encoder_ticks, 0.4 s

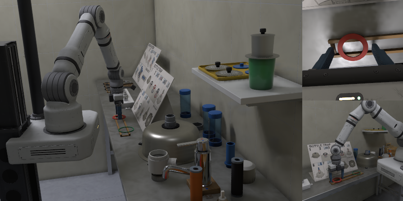R joints -72 49 101 0 31 62, 230 515 828, 0 -1 -100, 17 -98 1, 86. Torso joints 546. Base. Camera 387 -1383 1450, 1 96 -28, 100 -2 -5
1231,2602,3198,2044,2400,2753,86,546,0,0,2048

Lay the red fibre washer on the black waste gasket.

1233,2608,3197,2050,2394,2748,86,546,0,0,2048
